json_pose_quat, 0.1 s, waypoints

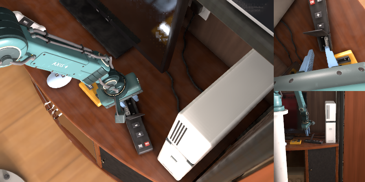R 587 -160 89, 30 -10 -95, -89 33 -32, 32. Camera 297 -433 1008, 32 28 -91, 74 -67 6
{"arm": {"position": [0.587, -0.160, 0.089], "rotation": [0.094, -0.562, 0.811, -0.130], "gripper": 0.032}}

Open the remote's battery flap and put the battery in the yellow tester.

{"arm": {"position": [0.586, -0.150, 0.052], "rotation": [0.010, -0.563, 0.826, -0.017]}}
